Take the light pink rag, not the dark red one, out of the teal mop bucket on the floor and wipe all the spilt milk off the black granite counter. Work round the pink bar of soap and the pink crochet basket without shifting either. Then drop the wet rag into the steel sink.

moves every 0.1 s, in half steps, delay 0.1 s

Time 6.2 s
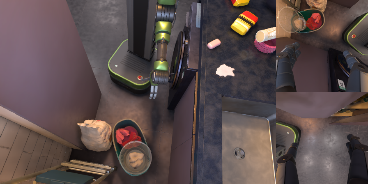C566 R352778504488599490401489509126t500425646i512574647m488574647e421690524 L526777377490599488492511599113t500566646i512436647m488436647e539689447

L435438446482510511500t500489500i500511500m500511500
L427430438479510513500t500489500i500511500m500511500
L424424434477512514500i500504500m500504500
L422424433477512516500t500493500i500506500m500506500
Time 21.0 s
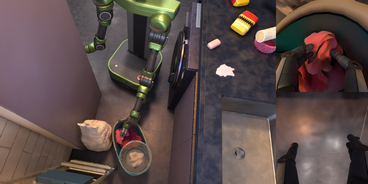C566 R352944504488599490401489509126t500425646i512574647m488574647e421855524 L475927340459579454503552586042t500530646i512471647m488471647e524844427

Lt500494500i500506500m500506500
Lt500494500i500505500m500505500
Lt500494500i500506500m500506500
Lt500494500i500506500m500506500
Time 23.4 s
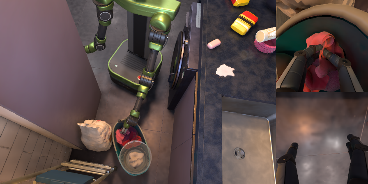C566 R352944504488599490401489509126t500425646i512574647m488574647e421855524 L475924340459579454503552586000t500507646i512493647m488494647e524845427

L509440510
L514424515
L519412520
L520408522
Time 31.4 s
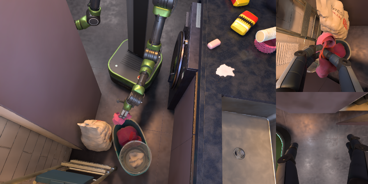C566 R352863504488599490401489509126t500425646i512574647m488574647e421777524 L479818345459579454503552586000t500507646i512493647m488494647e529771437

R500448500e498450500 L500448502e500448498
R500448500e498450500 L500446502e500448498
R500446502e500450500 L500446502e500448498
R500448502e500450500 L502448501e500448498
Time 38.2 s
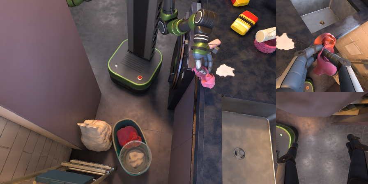C566 R352809504488599490401489509126t500425646i512574647m488574647e421721524 L586699365540577449430490429000t500507646i512494647m488494648e549722457

L518488508498486500500
L509494504500492500500
hold
hold
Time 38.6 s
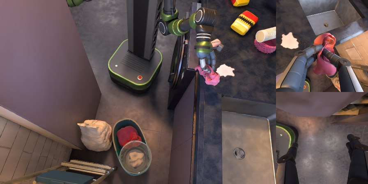C566 R352809504488599490401489509126t500425646i512574647m488574647e421721524 L589697366543577453436489424000t500507646i512494647m488494648e550721456

hold
hold
hold
hold
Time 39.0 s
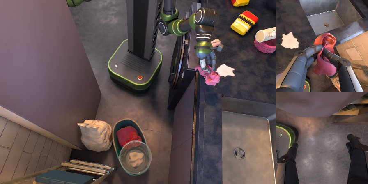C566 R352809504488599490401489509126t500425646i512574647m488574647e421721524 L589697366544577453437489423000t500507646i512494647m488494648e550721456

L516502508
L535504516
L562508528
L585508537500498500500
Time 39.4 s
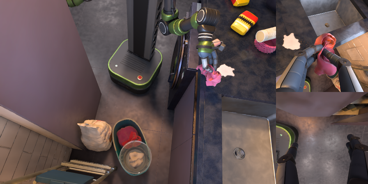C566 R352809504488599490401489509126t500425646i512574647m488574647e421721524 L593697368543577453436489424000t500507646i512494647m488494648e551721456

L604512545
L613512548
L618514551500498500500
L618512551500496500500
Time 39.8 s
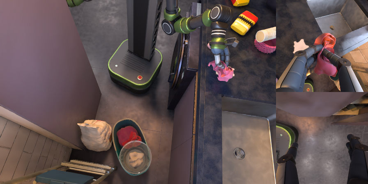C566 R352809504488599490401489509126t500425646i512574647m488574647e421721524 L611699375544577453437489423000t500507646i512494647m488494648e556721458

L618516551
L613522550
L604534546500498498500
L591548542500496498500
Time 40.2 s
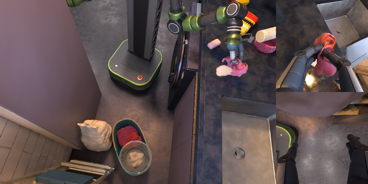C566 R352809504488599490401489509126t500425646i512574647m488574647e421721524 L631703384544577454438489422000t500507646i512494647m488494648e563720458

L574560533
L558566527
L545574522500498500500
L535576518
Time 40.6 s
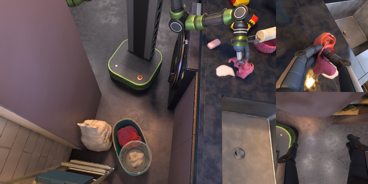C566 R352809504488599490401489509126t500425646i512574647m488574647e421721524 L644714389545577454439489421000t500507646i512494647m488494648e565719461

L526568512500498500500
L517552510
L510530506
hold
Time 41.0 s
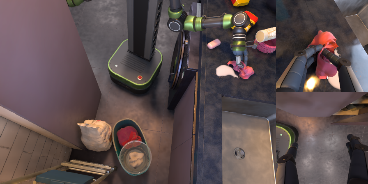C566 R352809504488599490401489509126t500425646i512574647m488574647e421721524 L649725391546577455440489421000t500507646i512494647m488494648e563720463

L500504502
hold
hold
hold
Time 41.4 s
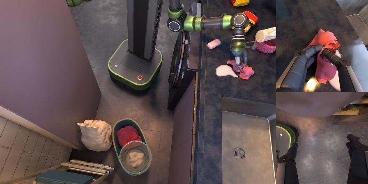C566 R352809504488599490401489509126t500425646i512574647m488574647e421721524 L649726391546577455440489421000t500507646i512494647m488494648e563720464

L498498500
L487502489
L475504475
L462506462
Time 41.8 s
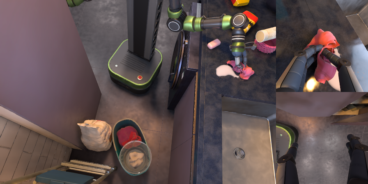C566 R352809504488599490401489509126t500425646i512574647m488574647e421721524 L648726390546577455440489421000t500507646i512494647m488494648e562721464

L456504455
L454504454
L452504454
L450504455
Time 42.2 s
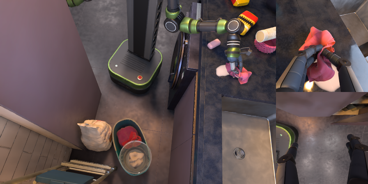C566 R352809504488599490401489509126t500425646i512574647m488574647e421721524 L640727382546577455440489421000t500507646i512494647m488494648e559721463

L449504459
L445502468
L442502481
L454504499
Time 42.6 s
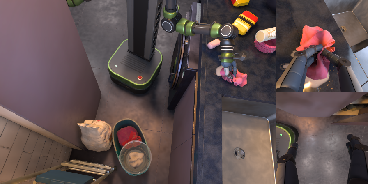C566 R352809504488599490401489509126t500425646i512574647m488574647e421721524 L630728375546577455440489421000t500507646i512494647m488494648e555722463

L477504516
L508504533
L532504546
L546504553
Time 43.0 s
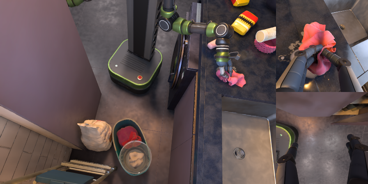C566 R352809504488599490401489509126t500425646i512574647m488574647e421721524 L627728377546576455440489421000t500507646i512494647m488494647e551723466

L552504553
L555506555
L554506553
L553504555
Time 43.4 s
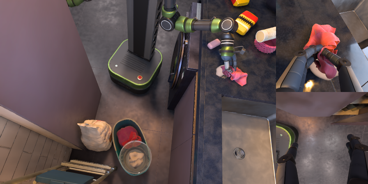C566 R352809504488599490401489509126t500425646i512574647m488574647e421721524 L635728386546576454440489421000t500507646i512494647m488494647e553723466

L550504554
L531504552
L507506546
L480506528
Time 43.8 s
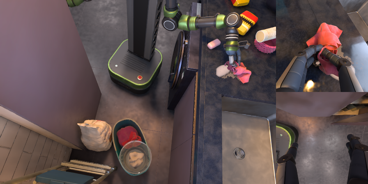C566 R352809504488599490401489509126t500425646i512574647m488574647e421721524 L642728395546576454440489421000t500507646i512494647m488494647e556722467

L460504504
L450504481
L448504463
L450506455
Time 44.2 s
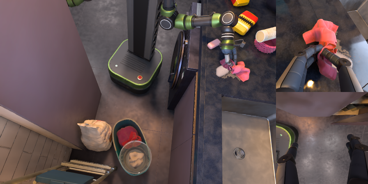C566 R352809504488599490401489509126t500425646i512574647m488574647e421721524 L635728395546576455440489421000t500507646i512494647m488494647e551723469

L451506450
L453506452
L453504450
L453504450
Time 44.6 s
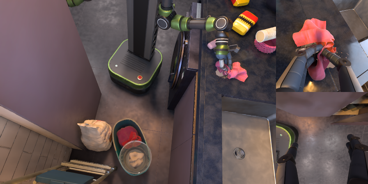C566 R352809504488599490401489509126t500425646i512574647m488574647e421721524 L626728386546576455440489421000t500507646i512494647m488494647e547723470

L451506450
L449506461
L449506476
L457506500
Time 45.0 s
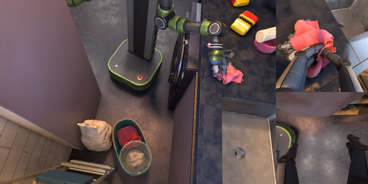C566 R352809504488599490401489509126t500425646i512574647m488574647e421721524 L618728378546576455440489421000t500507646i512494647m488494647e545723470

L470504522
L497504540
L525504550
L544506553
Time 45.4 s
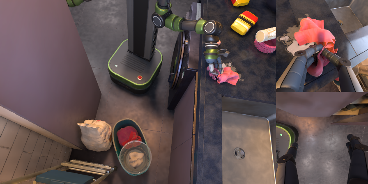C566 R352809504488599490401489509126t500425646i512574647m488574647e421721524 L613728381546576455440489421000t500507646i512494647m488494647e541724473

L552504553
L554506553
L556504552
L554506553
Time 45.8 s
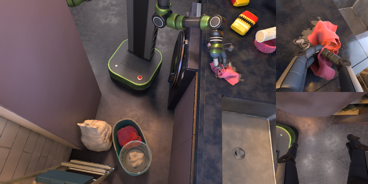C566 R352809504488599490401489509126t500425646i512574647m488574647e421721524 L621728390546576454440489421000t500507646i512494647m488494647e542724473

L554506553
L546504553
L535504551
L505506544
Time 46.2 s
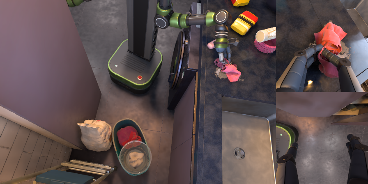C566 R352809504488599490401489509126t500425646i512574647m488574647e421721524 L629728399546576454440489421000t500507646i512494647m488494647e544724472

L477506530
L456506505
L450506479
L449504461
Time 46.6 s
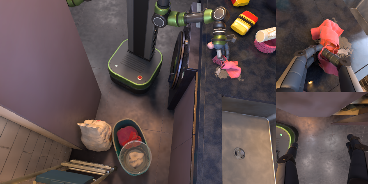C566 R352809504488599490401489509126t500425646i512574647m488574647e421721524 L626728402546576455440489421000t500507646i512494647m488494647e540724474

L451504452
L453506450
L455506449
L453506450
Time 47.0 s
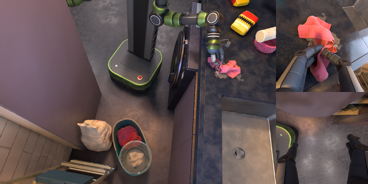C566 R352809504488599490401489509126t500425646i512574647m488574647e421721524 L617728394546576455440489421000t500507646i512494647m488494647e537724476

L451506450
L451504450
L453504450
L457506453
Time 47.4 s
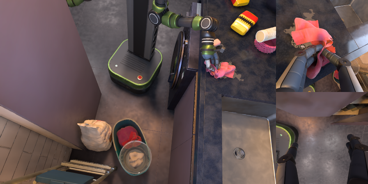C566 R352809504488599490401489509126t500425646i512574647m488574647e421721524 L608728386546576455440489421000t500506645i512494647m488494648e536723478

L463506460
L477506473
L488506486
hold
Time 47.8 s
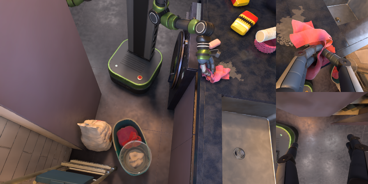C566 R352809504488599490401489509126t500425646i512574647m488574647e421721524 L602728379546576455440489421000t500506645i512494647m488494648e537723479

hold
hold
L504506507500498502500
L505506521500496502500
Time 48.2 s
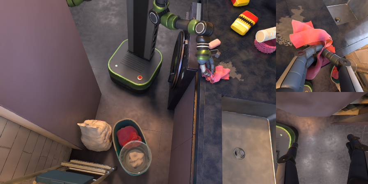C566 R352809504488599490401489509126t500425646i512574647m488574647e421721524 L602728379546576455440489421000t500506645i512494647m488494648e537723479

L511504534500494502500
L513506544500492500500
L518506549500492500500
L522506548500490500500
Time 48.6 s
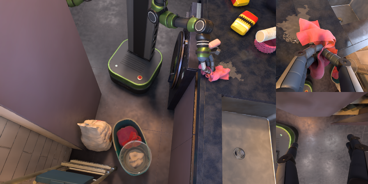C566 R352809504488599490401489509126t500425646i512574647m488574647e421721524 L603728384548576456443489419000t500507646i512494647m488494647e535723481

L527506545500490502500
L533506541500490502500
L536506538502492500500
L540506538502492500500
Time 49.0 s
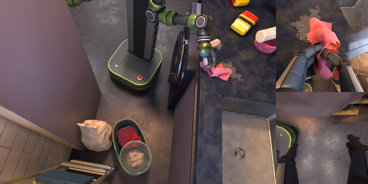C566 R352809504488599490401489509126t500425646i512574647m488574647e421721524 L607728392549576458448488416000t500507646i512494647m488494647e531723483

L540506538502490500500
L542506537500490500500
L538506536500490500500
L533506533
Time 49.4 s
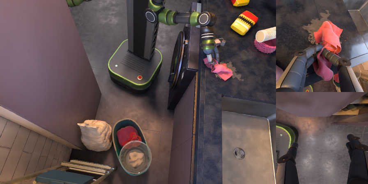C566 R352809504488599490401489509126t500425646i512574647m488574647e421721524 L613728398552576461452488413000t500507646i512494647m488494647e530723482

L517506529502494501500
L499506521
L481506507502500500500
L473506490500502500500
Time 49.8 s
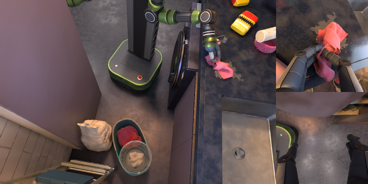C566 R352809504488599490401489509126t500425646i512574647m488574647e421721524 L615728402553576463455489412000t500506645i512494647m488494647e529723482

L472506478500504502500
L472506470500504502500
L473506467500506502500
L475506465
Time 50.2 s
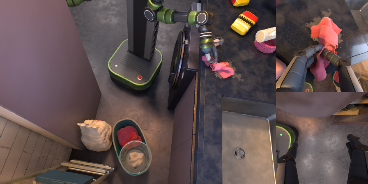C566 R352809504488599490401489509126t500425646i512574647m488574647e421721524 L610728398552576462453489413000t500506645i512494647m488494647e528722484

L477506465500506502500
L480506462
L483506457500506500500
L484506450498506500500
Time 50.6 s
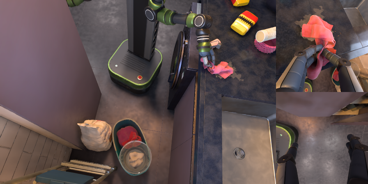C566 R352809504488599490401489509126t500425646i512574647m488574647e421721524 L606728392551577461450489414000t500506645i512494647m488494647e530722484

L487506446498506500500
L492506442499506502500
L495506439500506502500
L500506440500508502500
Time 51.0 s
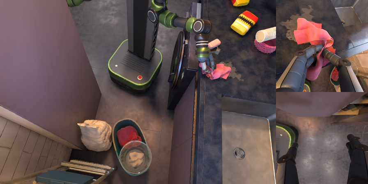C566 R352809504488599490401489509126t500425646i512574647m488574647e421721524 L603728383550576459447489416000t500506645i512494647m488494647e534723482

L499506438500508500500
L499506438500508500500
L499506438500506500500
L500506440500506502500
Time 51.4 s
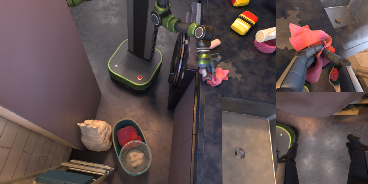C566 R352809504488599490401489509126t500425646i512574647m488574647e421721524 L602728372548576457444489418000t500506645i512494647m488494647e540724475

L498506443499506502500
L499506447499506502500
L500506459
L502506475500504500500
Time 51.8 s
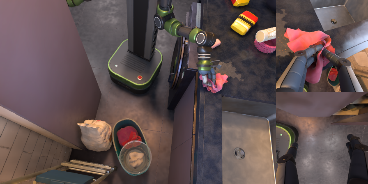C566 R352809504488599490401489509126t500425646i512574647m488574647e421721524 L602728363546577455441489420000t500506645i512494647m488494647e544723469

L501506489500502500500
hold
hold
L504506501
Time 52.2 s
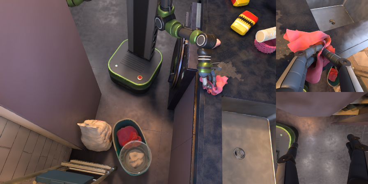C566 R352809504488599490401489509126t500425646i512574647m488574647e421721524 L601728361546576455440489421000t500506645i512494647m488494647e545723466

L512506516500494500500
L522506532500488500500
L533506550500482500500
L540506560500480502500
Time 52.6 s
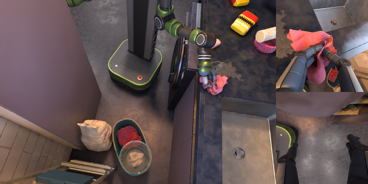C566 R352809504488599490401489509126t500425646i512574647m488574647e421721524 L603728363548576456443489418000t500507646i512494647m488494647e545723468

L543506568500478502500
L543506568500476502500
L543506568502476500500
L543506568502476500500
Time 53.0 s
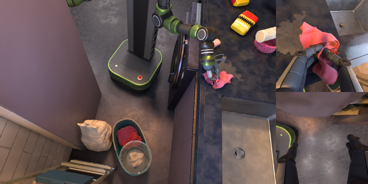C566 R352809504488599490401489509126t500425646i512574647m488574647e421721524 L610728374552577463455488412000t500507645i512494647m488494647e542724472

L543506568502476500500
L543506568502476500500
L544506570502476500500
L544506570500476500500
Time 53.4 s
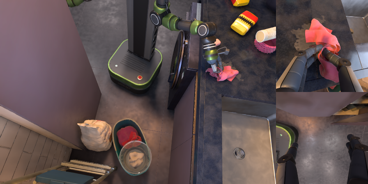C566 R352809504488599490401489509126t500425646i512574647m488574647e421721524 L617728386557576471467489406000t500506645i512494647m488494647e539724476

L543506568500476500500
L539506567502478500500
L529506561502484501500
L519504553
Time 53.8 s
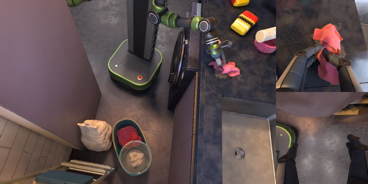C566 R352809504488599490401489509126t500425646i512574647m488574647e421721524 L623728397561576478480488403000t500506645i512494647m488494647e535723479

L503506545
L488506536
L477506522
L469506510
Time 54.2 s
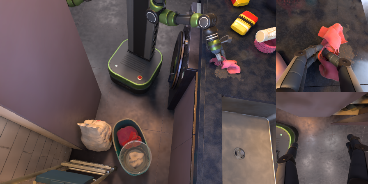C566 R352809504488599490401489509126t500425646i512574647m488574647e421721524 L623728404561577480482489402000t500506645i512494647m488494647e532723481

L468506494500504500500
L467506483500508500500
L469506473500514502500
L471506466500516502500
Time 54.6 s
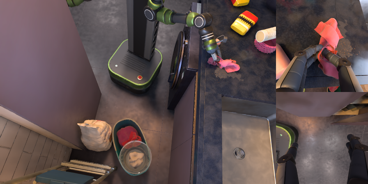C566 R352809504488599490401489509126t500425646i512574647m488574647e421721524 L617728403561576478479489403000t500506645i512494647m488494647e529722485

L472504462500518502500
L473506459500520502500
L476506454500522502500
L477506448500524500500
